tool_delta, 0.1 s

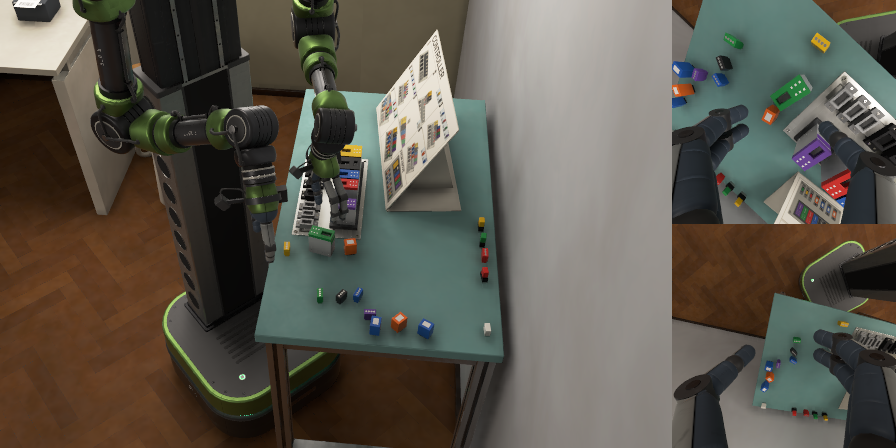R -128 1032 924, 0 100 0, -24 0 97, 64, tips 0 -41 145, 12 40 146, -12 40 146. L -10 1179 1160, 9 96 -28, -47 29 83, 78, tips 0 48 146, 12 -47 146, -12 -47 147. Base. Camera 1303, 0 73 68, 100 -1 0

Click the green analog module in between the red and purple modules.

R500500500500500500499t500500500i500500500m500500500 L511495508487493453499t500500500i500500500m500500500 B500500500
